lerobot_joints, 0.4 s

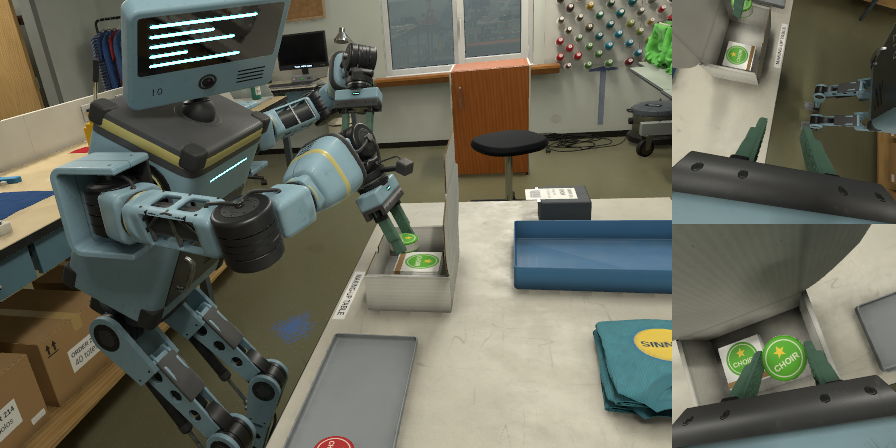R joints 117 22 -79 102 65 -97 80, 561 -69 970, 42 -4 -91, -9 -100 0, 54. L joints 119 72 -59 119 -55 91 -33, 389 257 1098, 1 -52 -86, -100 0 0, 46. Torso joints 382. Base. Camera 787 -1050 1412, -32 87 -36, 95 30 -12
{"right_j1.pos": 116.6, "right_j2.pos": 22.4, "right_j3.pos": -79.3, "right_j4.pos": 101.5, "right_j5.pos": 65.2, "right_j6.pos": -96.9, "right_j7.pos": 80.3, "right_grip.pos": 50, "left_j1.pos": 119.2, "left_j2.pos": 71.5, "left_j3.pos": -58.9, "left_j4.pos": 119.3, "left_j5.pos": -54.9, "left_j6.pos": 91.3, "left_j7.pos": -33.3, "left_grip.pos": 42, "t1.pos": 381.8, "forward.pos": 0.0, "left.pos": 0.0, "turn_left.pos": 0.0}

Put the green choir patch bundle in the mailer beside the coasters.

{"right_j1.pos": 115.5, "right_j2.pos": 22.3, "right_j3.pos": -80.0, "right_j4.pos": 101.2, "right_j5.pos": 63.9, "right_j6.pos": -95.9, "right_j7.pos": 80.5, "right_grip.pos": 44, "left_j1.pos": 119.2, "left_j2.pos": 71.5, "left_j3.pos": -58.9, "left_j4.pos": 119.3, "left_j5.pos": -54.9, "left_j6.pos": 91.2, "left_j7.pos": -33.3, "left_grip.pos": 42, "t1.pos": 381.9, "forward.pos": 0.0, "left.pos": 0.0, "turn_left.pos": 0.0}
